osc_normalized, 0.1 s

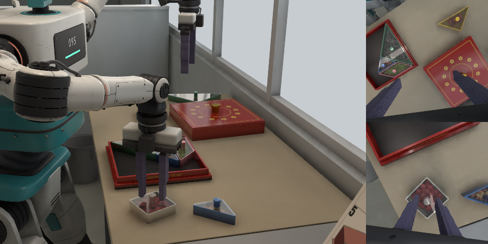R 402 -185 53, 0 0 -100, 99 -13 0, 40. L 412 297 255, 0 0 -100, 0 100 0, 128. Base. Camera 619 -1141 593, -14 93 -35, 99 16 2

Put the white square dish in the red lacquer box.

[0.000, 0.002, -0.016, 0.000, 0.000, 0.000, 0.38, 0.000, 0.000, 0.000, 0.000, 0.000, 0.000, -1.00, 0.000, 0.000, 0.000]
